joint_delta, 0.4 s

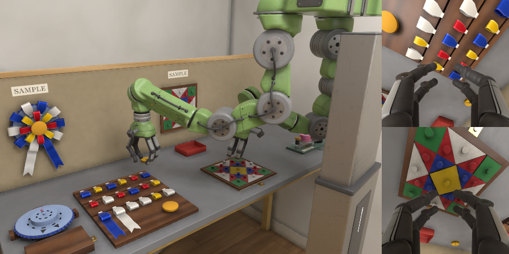R joints -49 -17 24 112 119 142 59, 314 41 940, 17 6 -98, -38 93 0, 31, tips 18 -24 146, 18 23 147, -18 24 147, -18 -23 147. L joints 27 -5 57 61 119 149 -66, 469 398 986, 0 0 -100, 93 37 0, 33, tips 18 24 146, 18 -24 146, -18 -24 147, -18 24 146. Torso joints 807. Base. Camera -396 1017 1452, 67 -67 -31, -71 -71 0

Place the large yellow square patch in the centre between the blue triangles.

R530401863237347731289501t500500500i500500500m500500500r500500500 L500498502501499501499500t500500501i500500500m500500500r500499500 B500500500
